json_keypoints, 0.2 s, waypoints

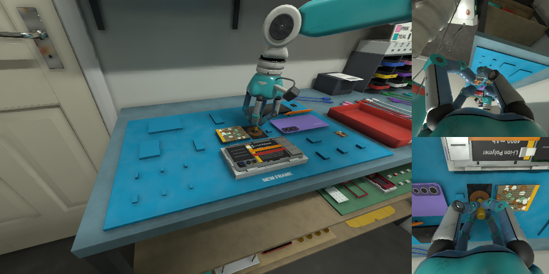R 435 -341 44, 0 5 -100, 83 55 3, 7, tips 0 -10 122, 10 0 122, 0 11 123, -10 0 122. L 357 123 159, -7 -41 -91, 63 69 -36, 6, tips 0 0 123, 19 0 91, 0 -19 91, -19 0 91. Base. Head -27 35. Camera 155 -40 260, 73 -37 -57, -45 -89 0
{"right": {"points": [434.7, -346.2, 163.8, 423.5, -348.3, 43.6, 446.1, -333.3, 44.3], "thumb": [0.0, -9.7, 122.1], "index": [10.2, 0.0, 122.2], "middle": [0.0, 10.8, 122.7], "ring": [-10.3, 0.0, 122.3]}, "left": {"points": [365.5, 172.1, 267.8, 364.7, 132.0, 153.9, 348.4, 114.4, 163.2], "thumb": [0.0, 0.3, 123.0], "index": [19.4, 0.0, 91.2], "middle": [0.0, -18.9, 91.2], "ring": [-19.4, 0.0, 91.2]}, "base": [0.0, 0.0, 0.000], "head": [-0.472, 0.611]}

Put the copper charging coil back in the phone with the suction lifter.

{"right": {"points": [435.5, -346.3, 171.6, 427.3, -346.4, 51.4, 444.0, -335.4, 51.9], "thumb": [0.0, 12.3, 106.1], "index": [-20.9, 0.0, 97.0], "middle": [0.0, -21.3, 96.7], "ring": [20.7, -2.0, 97.3]}, "left": {"points": [365.2, 172.1, 268.1, 364.4, 132.1, 154.3, 348.1, 114.4, 163.5], "thumb": [0.0, 0.1, 123.8], "index": [19.6, 0.0, 91.6], "middle": [0.0, -19.1, 91.8], "ring": [-19.6, 0.0, 91.6]}, "base": [0.0, -0.1, 0.000], "head": [-0.471, 0.612]}
